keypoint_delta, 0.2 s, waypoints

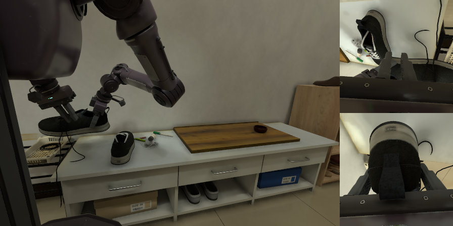R -365 240 752, -47 87 12, 25 26 -93, 81. L -377 184 599, 25 90 36, -96 28 -4, 16. Base. Camera 808, 1 25 97, 100 -2 0

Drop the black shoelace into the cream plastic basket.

R500500498503501494495496512 L456481572508502489498503491 B500500500
